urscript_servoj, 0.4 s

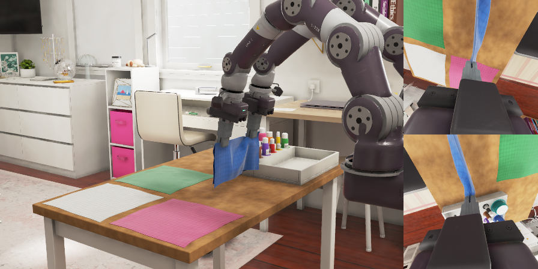R joints -14 25 17 88 -4 39 -73, 521 -84 171, 20 0 -98, 98 -1 20, 2. L joints -15 21 23 85 -5 39 -72, 518 80 174, 21 0 -98, -98 1 -21, 2. Torso joints 589. Base. Camera -261 1227 465, 59 -79 -19, -80 -59 -2
servoj([-0.2457, 0.4278, 0.2976, 1.5362, -0.0693, 0.6873, -1.2667]) # right
rq_move(249) # right
servoj([-0.2606, 0.3590, 0.4016, 1.4870, -0.0856, 0.6875, -1.2580]) # left
rq_move(249) # left
set_torso([0.589])
set_base([0.000, 0.000, 0.0000])

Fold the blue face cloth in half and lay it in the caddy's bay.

servoj([-0.2532, 0.3673, 0.2886, 1.5640, -0.0930, 0.6879, -1.2432]) # right
rq_move(255) # right
servoj([-0.2684, 0.2931, 0.3957, 1.5217, -0.1100, 0.6793, -1.2337]) # left
rq_move(255) # left
